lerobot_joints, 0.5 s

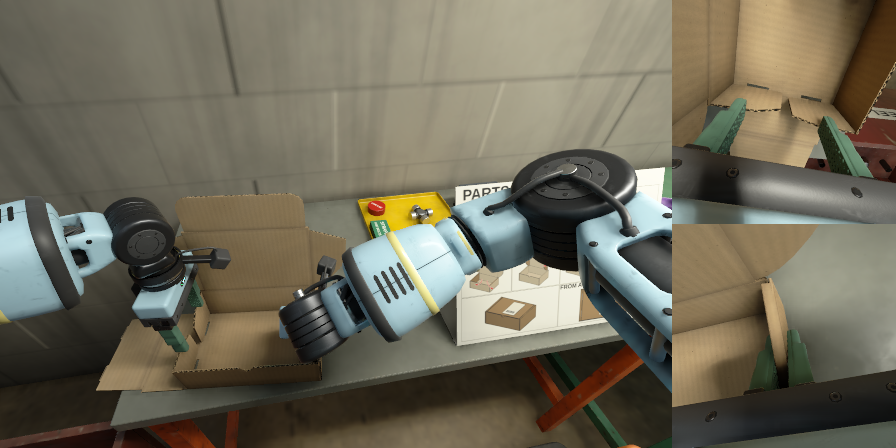R joints 115 12 -119 105 47 -73 116, 514 -38 42, 57 -6 -82, -12 -99 -1, 9. L joints 112 37 -100 95 88 -79 -38, 518 185 84, -1 0 -100, -99 11 1, 77. Torso joints 432. Base. Head -10 40. Camera 182 -15 552, 76 -13 -64, -17 -98 0
{"right_j1.pos": 115.5, "right_j2.pos": 11.9, "right_j3.pos": -119.3, "right_j4.pos": 105.1, "right_j5.pos": 47.5, "right_j6.pos": -72.9, "right_j7.pos": 115.8, "right_grip.pos": 8, "left_j1.pos": 111.7, "left_j2.pos": 36.8, "left_j3.pos": -99.8, "left_j4.pos": 95.1, "left_j5.pos": 87.9, "left_j6.pos": -79.3, "left_j7.pos": -37.9, "left_grip.pos": 70, "t1.pos": 432.0, "forward.pos": 0.0, "left.pos": 0.0, "turn_left.pos": 0.0, "pan.pos": -10.0, "tilt.pos": 40.0}

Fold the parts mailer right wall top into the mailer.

{"right_j1.pos": 112.1, "right_j2.pos": 11.0, "right_j3.pos": -120.5, "right_j4.pos": 101.7, "right_j5.pos": 44.9, "right_j6.pos": -71.6, "right_j7.pos": 115.8, "right_grip.pos": 5, "left_j1.pos": 110.6, "left_j2.pos": 36.5, "left_j3.pos": -100.4, "left_j4.pos": 94.0, "left_j5.pos": 87.9, "left_j6.pos": -78.8, "left_j7.pos": -38.6, "left_grip.pos": 71, "t1.pos": 430.8, "forward.pos": 0.0, "left.pos": 0.1, "turn_left.pos": 0.0, "pan.pos": -9.9, "tilt.pos": 40.0}
